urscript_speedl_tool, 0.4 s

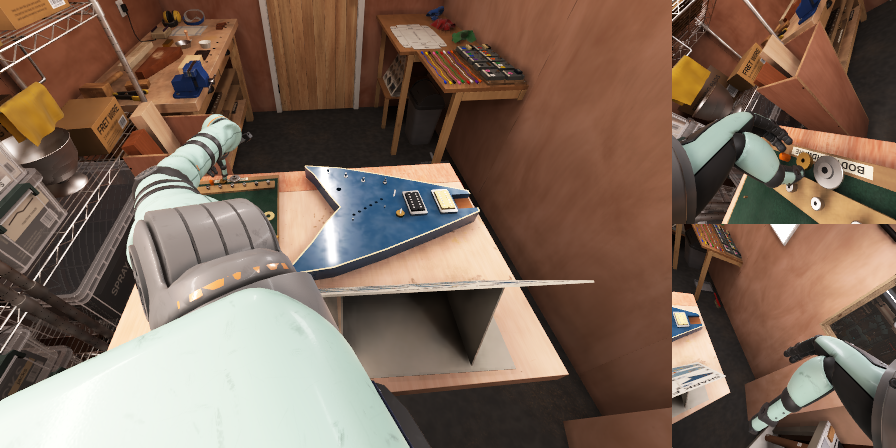R 286 31 124, 0 100 0, 87 0 50, 81, tips 13 -10 103, 18 89 104, 3 90 105. L -359 562 690, 0 100 0, 87 0 -49, 30, tips 13 -18 104, 20 -61 105, 5 -60 105. Base. Head 60 49. Camera 605, 0 75 66, 100 0 0

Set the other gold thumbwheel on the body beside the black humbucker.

speedl(in_tool([0.000, 0.000, 0.000, 0.00, 0.00, 0.00]), a=5) # right
rq_move(0) # right
set_thumb([0.000, 0.000, 0.000]) # right
set_index([0.000, 0.000, 0.000]) # right
set_middle([0.000, 0.000, 0.000]) # right
speedl(in_tool([0.008, 0.001, 0.043, 0.00, 0.00, -0.04]), a=5) # left
rq_move(158) # left
set_thumb([0.000, 0.000, 0.000]) # left
set_index([0.000, 0.000, 0.000]) # left
set_middle([0.000, 0.000, 0.000]) # left
set_base([0.000, 0.000, 0.000])
set_head([0.00, 0.00])
